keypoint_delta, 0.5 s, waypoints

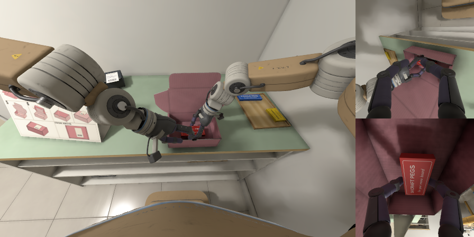R 74 485 320, -35 94 -2, 5 0 -100, 48, tips 0 -30 146, 0 35 146. L 21 342 192, 62 77 16, -78 62 3, 24, tips 0 21 146, 0 -20 147. Base. Head -2 51. Camera 524, 0 78 63, 100 0 0

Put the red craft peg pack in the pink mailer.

R498519500504502487502502514t500501500i500497500 L500500500497502501504496501t500500500i500500500 B500500500
